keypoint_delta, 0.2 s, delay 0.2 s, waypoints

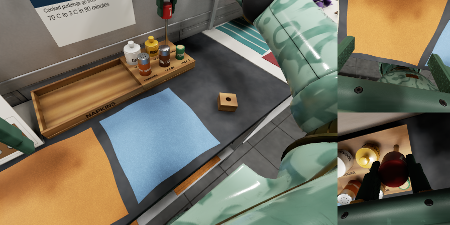R -9 218 579, -9 99 11, 82 1 57, 37. L -255 205 55, 0 100 0, 82 0 57, 110. Base. Head -34 54. Camera 386, 0 81 58, 100 0 0

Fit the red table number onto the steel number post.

R500511502506501500497501493 L500500500 B500500500 E502498
